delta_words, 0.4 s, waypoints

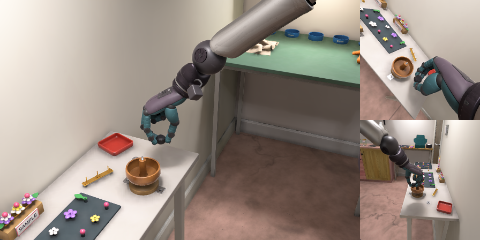R -49 531 809, 0 100 -1, -100 0 7, 15, tips 16 29 124, 25 60 125, 6 59 124, -10 43 56, -22 42 51. Camera 640, 0 51 86, 100 0 0

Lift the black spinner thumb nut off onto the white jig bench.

R right 6 down 23 away 8 cw 18 close 15t503520494i497487495m500494497r500500500l501499500
